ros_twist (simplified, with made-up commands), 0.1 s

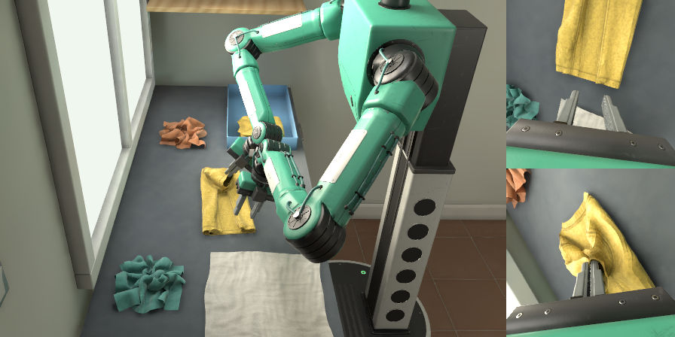R 463 -88 843, 53 -24 -81, -76 29 -58, 2. L 418 152 868, 34 -2 -94, -94 -11 -33, 38. Base. Camera 460 1300 1782, -4 -83 -55, -100 3 3

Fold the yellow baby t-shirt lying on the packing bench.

right_twist: {linear: {x: -0.042, y: -0.013, z: -0.036}, angular: {x: -0.12, y: -0.18, z: 0.02}}
right_gripper: {position: 0.000}
left_twist: {linear: {x: 0.000, y: 0.000, z: 0.000}, angular: {x: 0.00, y: 0.00, z: 0.00}}
left_gripper: {position: 0.038}
cmd_vel: {linear: {x: 0.000, y: 0.000}, angular: {z: 0.00}}
